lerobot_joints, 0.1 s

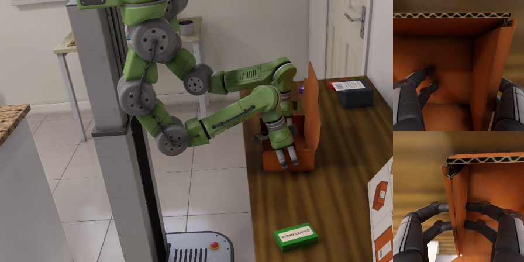R joints -17 -24 38 93 139 110 72, 451 -110 28, 31 -1 -95, 3 100 0, 16, tips 18 -13 127, 18 19 127, -18 16 127, -18 -13 126. L joints -15 -13 44 74 135 130 55, 449 95 16, 1 -3 -100, 5 100 -3, 87, tips 19 48 147, 18 -55 147, -18 -49 147, -18 49 146. Torso joints 731. Base. Camera 295 -1319 849, -10 87 -49, 99 6 -11
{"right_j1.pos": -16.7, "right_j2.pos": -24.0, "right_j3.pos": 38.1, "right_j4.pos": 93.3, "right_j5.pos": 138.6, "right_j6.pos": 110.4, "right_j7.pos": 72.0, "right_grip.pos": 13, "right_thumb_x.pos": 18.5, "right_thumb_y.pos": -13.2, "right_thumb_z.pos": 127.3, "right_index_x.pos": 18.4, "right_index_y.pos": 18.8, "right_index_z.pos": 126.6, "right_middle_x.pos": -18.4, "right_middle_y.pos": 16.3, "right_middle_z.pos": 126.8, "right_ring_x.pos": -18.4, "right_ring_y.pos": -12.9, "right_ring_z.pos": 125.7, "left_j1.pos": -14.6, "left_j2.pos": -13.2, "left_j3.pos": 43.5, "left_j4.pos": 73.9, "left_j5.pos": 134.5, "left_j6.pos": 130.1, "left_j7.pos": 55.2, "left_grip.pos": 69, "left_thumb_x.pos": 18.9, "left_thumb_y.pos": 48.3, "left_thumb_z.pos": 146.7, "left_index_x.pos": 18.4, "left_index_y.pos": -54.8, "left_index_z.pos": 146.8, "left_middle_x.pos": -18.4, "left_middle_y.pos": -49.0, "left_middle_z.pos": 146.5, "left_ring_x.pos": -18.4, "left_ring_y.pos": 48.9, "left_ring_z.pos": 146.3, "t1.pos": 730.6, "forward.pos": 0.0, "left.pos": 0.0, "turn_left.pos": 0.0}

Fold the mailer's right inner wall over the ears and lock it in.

{"right_j1.pos": -16.7, "right_j2.pos": -23.6, "right_j3.pos": 37.9, "right_j4.pos": 92.9, "right_j5.pos": 138.7, "right_j6.pos": 110.1, "right_j7.pos": 72.1, "right_grip.pos": 0, "right_thumb_x.pos": 18.4, "right_thumb_y.pos": 1.2, "right_thumb_z.pos": 118.5, "right_index_x.pos": 18.4, "right_index_y.pos": -1.2, "right_index_z.pos": 115.6, "right_middle_x.pos": -18.4, "right_middle_y.pos": -5.7, "right_middle_z.pos": 113.8, "right_ring_x.pos": -18.4, "right_ring_y.pos": 7.1, "right_ring_z.pos": 113.8, "left_j1.pos": -16.3, "left_j2.pos": -12.6, "left_j3.pos": 41.3, "left_j4.pos": 72.8, "left_j5.pos": 133.3, "left_j6.pos": 127.5, "left_j7.pos": 58.5, "left_grip.pos": 77, "left_thumb_x.pos": 18.9, "left_thumb_y.pos": 48.3, "left_thumb_z.pos": 146.7, "left_index_x.pos": 18.4, "left_index_y.pos": -65.5, "left_index_z.pos": 146.4, "left_middle_x.pos": -18.4, "left_middle_y.pos": -40.0, "left_middle_z.pos": 146.7, "left_ring_x.pos": -18.4, "left_ring_y.pos": 45.9, "left_ring_z.pos": 147.3, "t1.pos": 729.4, "forward.pos": 0.0, "left.pos": 0.0, "turn_left.pos": 0.0}
